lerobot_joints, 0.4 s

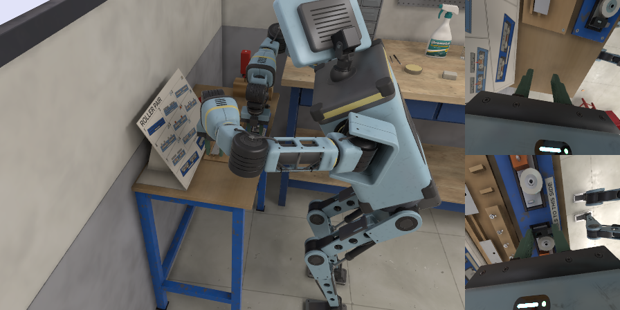R joints 138 25 -113 117 -84 78 -2, 422 -109 38, 0 -15 -99, -100 0 0, 36. L joints 132 33 -96 97 -81 89 -26, 528 143 111, 0 0 -100, -100 0 0, 37. Torso joints 339. Base. Camera 243 1217 951, 16 -78 -61, -98 -21 1
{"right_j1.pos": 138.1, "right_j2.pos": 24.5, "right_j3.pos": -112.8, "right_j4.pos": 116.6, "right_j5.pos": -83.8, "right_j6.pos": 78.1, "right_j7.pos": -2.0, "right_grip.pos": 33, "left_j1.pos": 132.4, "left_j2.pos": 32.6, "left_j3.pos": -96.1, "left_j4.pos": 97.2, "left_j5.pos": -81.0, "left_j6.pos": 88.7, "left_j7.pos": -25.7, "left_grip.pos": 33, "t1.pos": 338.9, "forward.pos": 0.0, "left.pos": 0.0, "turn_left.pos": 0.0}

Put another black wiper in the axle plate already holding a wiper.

{"right_j1.pos": 137.4, "right_j2.pos": 24.4, "right_j3.pos": -113.2, "right_j4.pos": 116.5, "right_j5.pos": -84.7, "right_j6.pos": 77.7, "right_j7.pos": -1.7, "right_grip.pos": 26, "left_j1.pos": 132.4, "left_j2.pos": 32.6, "left_j3.pos": -96.1, "left_j4.pos": 97.2, "left_j5.pos": -81.0, "left_j6.pos": 88.7, "left_j7.pos": -25.7, "left_grip.pos": 33, "t1.pos": 338.9, "forward.pos": 0.0, "left.pos": -0.2, "turn_left.pos": 0.0}
